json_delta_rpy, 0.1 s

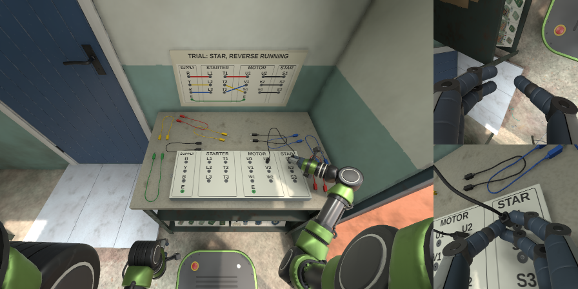R 538 -356 867, 72 18 -67, -6 -95 -32, 0, tips 0 -9 144, 12 13 146, -12 -2 143. L 191 222 697, 43 7 -90, -89 -16 -44, 22, tips 0 20 146, 12 -19 146, -12 -19 147. Base. Head 0 53. Camera 105 -1 1551, 61 0 -80, 0 -100 0

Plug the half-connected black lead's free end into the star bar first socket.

{"right": {"position": {"x": 0.1, "y": 0.1, "z": -2.6}, "rotation": {"roll": -0.3, "pitch": 0.1, "yaw": 0.1}}}
